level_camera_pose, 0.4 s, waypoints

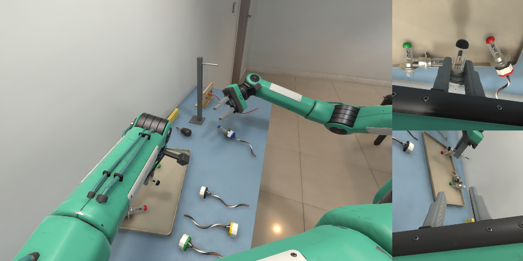R 87 384 603, -71 25 -66, -48 -85 20, 36. L -155 464 358, -24 97 10, -38 0 -93, 20. Camera 1353, -1 62 79, 100 1 0
R522596401429525434452415520036 L461616339476597510462500407020

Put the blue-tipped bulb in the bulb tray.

R522596401429525434452414519036 L458629336474596506477500403000
